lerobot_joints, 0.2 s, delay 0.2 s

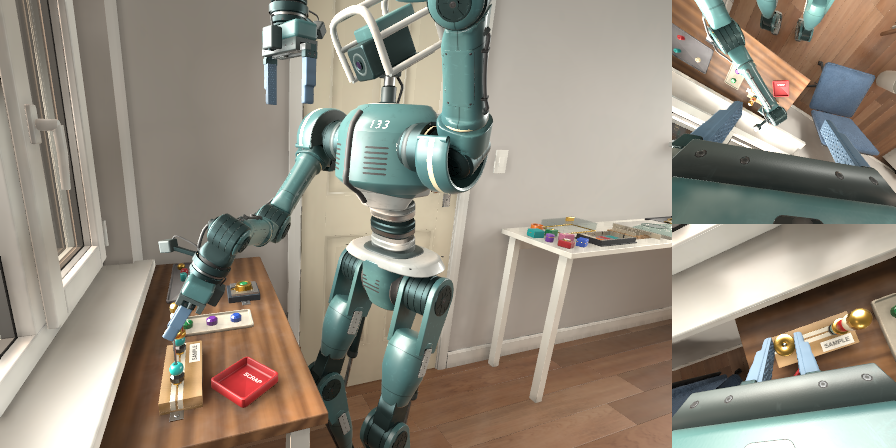R joints 42 -9 -44 68 -7 -94 -110, 573 -9 911, 46 -24 -86, -48 -88 -2, 28. L joints 143 18 -101 89 139 -99 70, 351 37 1335, 0 0 -100, 0 100 0, 110. Torso joints 472. Base. Camera 751 637 1287, -64 -72 -26, -75 65 4
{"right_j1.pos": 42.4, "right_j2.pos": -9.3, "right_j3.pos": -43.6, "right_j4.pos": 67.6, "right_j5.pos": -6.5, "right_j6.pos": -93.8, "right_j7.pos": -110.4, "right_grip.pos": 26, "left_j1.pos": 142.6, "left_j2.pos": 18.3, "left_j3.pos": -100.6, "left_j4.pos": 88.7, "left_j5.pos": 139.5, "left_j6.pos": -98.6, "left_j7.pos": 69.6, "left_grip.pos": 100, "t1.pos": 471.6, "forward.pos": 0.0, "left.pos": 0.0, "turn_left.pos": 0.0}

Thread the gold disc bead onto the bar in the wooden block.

{"right_j1.pos": 40.7, "right_j2.pos": -9.6, "right_j3.pos": -44.8, "right_j4.pos": 61.6, "right_j5.pos": -7.3, "right_j6.pos": -86.9, "right_j7.pos": -108.0, "right_grip.pos": 0, "left_j1.pos": 142.6, "left_j2.pos": 18.3, "left_j3.pos": -100.6, "left_j4.pos": 88.8, "left_j5.pos": 139.5, "left_j6.pos": -98.6, "left_j7.pos": 69.6, "left_grip.pos": 100, "t1.pos": 471.6, "forward.pos": 0.0, "left.pos": 0.0, "turn_left.pos": 0.0}
